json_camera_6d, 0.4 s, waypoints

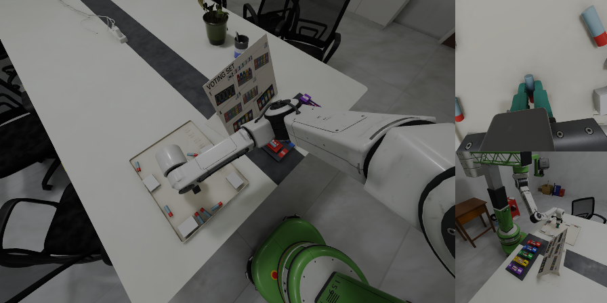R -162 120 645, 0 42 91, 61 -72 34, 13. Base. Head -42 65. Camera 658, 0 -42 -91
{"arm": {"position": [-0.162, 0.120, 0.645], "rotation": [-0.794, -0.552, 0.254, 0.608, -0.720, 0.336], "gripper": 0.013}, "base": [0.000, 0.000, 0.000], "head": [-0.733, 1.136]}

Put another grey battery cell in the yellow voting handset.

{"arm": {"position": [-0.162, 0.115, 0.635], "rotation": [-0.794, -0.553, 0.254, 0.608, -0.719, 0.336], "gripper": 0.001}, "base": [0.000, 0.000, 0.000], "head": [-0.733, 1.134]}
